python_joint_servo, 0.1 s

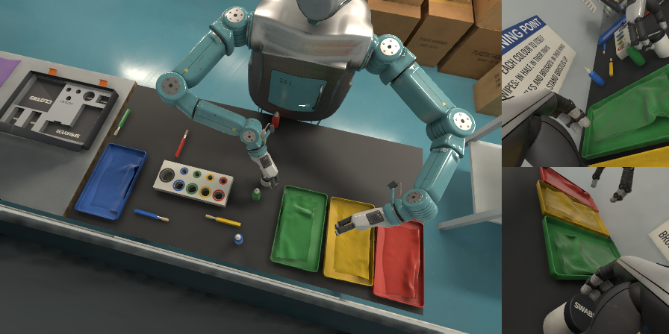R joints 88 33 -102 117 44 -53 55, 443 -28 68, 0 0 -100, 71 70 0, 63, tips 15 8 124, 21 85 125, 4 86 125. L joints 79 57 -74 81 113 -51 -53, 581 272 143, 14 -13 -98, -46 87 -18, 64, tips 15 -7 124, 21 -86 125, 4 -86 125. Torso joints 284. Base. Camera 805 -18 1003, -38 -8 -92, -24 97 2
right.servo_j([1.536, 0.574, -1.786, 2.034, 0.765, -0.922, 0.956])
right.gripper.move(0.063)
right.move_thumb(0.015, 0.008, 0.124)
right.move_index(0.021, 0.085, 0.125)
right.move_middle(0.004, 0.086, 0.125)
left.servo_j([1.387, 0.994, -1.296, 1.415, 1.979, -0.898, -0.919])
left.gripper.move(0.064)
left.move_thumb(0.015, -0.007, 0.124)
left.move_index(0.021, -0.086, 0.125)
left.move_middle(0.004, -0.086, 0.125)
torso.move(0.284)
base.move(0.000, 0.000, 0.000)

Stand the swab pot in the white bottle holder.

right.servo_j([1.517, 0.573, -1.789, 2.025, 0.743, -0.914, 0.959])
right.gripper.move(0.054)
right.move_thumb(0.015, 0.013, 0.124)
right.move_index(0.021, 0.080, 0.125)
right.move_middle(0.004, 0.081, 0.125)
left.move_thumb(0.015, -0.008, 0.124)
